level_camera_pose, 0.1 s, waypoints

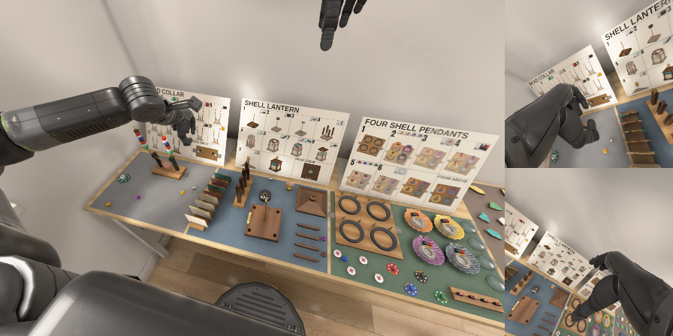R 115 78 348, 0 100 0, 25 0 97, 96, tips 15 -12 123, 21 106 124, 4 106 125, -13 107 122, -28 104 102. L -197 396 462, 7 100 -1, -3 0 -100, 13, tips 18 -27 107, 17 -66 107, 7 -44 74, -10 -40 66, -21 -39 60. Base. Head 15 49. Camera 657, 0 76 65, 100 0 0
R529520337500600500525500597096t500500500i500500500m500500500r500500500l500500500 L451599366507600499497500400013t500500500i500500500m500500500r500500500l500500500 B500500500 E500500

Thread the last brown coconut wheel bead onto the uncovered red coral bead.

L475604357507600500498500400013l499501499 B500501500 E497497
